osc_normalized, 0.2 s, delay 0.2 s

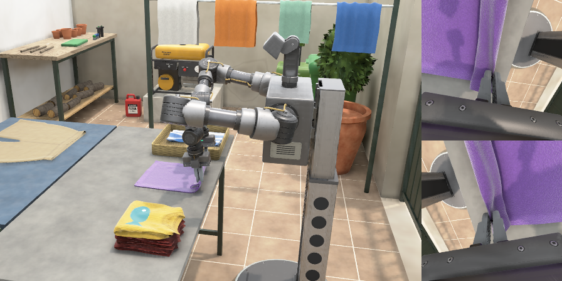R 410 -95 55, -13 7 -99, 99 1 -13, 7. L 396 96 55, -13 -7 -99, -99 1 13, 5. Base. Camera 62 1799 923, 16 -92 -37, -98 -17 1

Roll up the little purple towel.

[0.049, 0.001, -0.005, 0.001, 0.168, -0.001, 0.90, 0.041, 0.005, -0.002, -0.002, 0.164, -0.012, 0.89, 0.000, 0.000, 0.000]
